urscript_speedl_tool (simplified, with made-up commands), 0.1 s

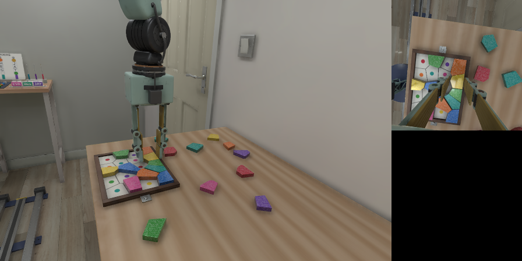R -123 317 598, 0 100 0, 88 0 48, 48. Camera 356, 3 37 93, 100 -7 0

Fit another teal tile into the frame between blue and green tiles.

speedl(in_tool([0.005, -0.001, -0.043, 0.01, -0.01, -0.05]), a=5)
rq_move(186)
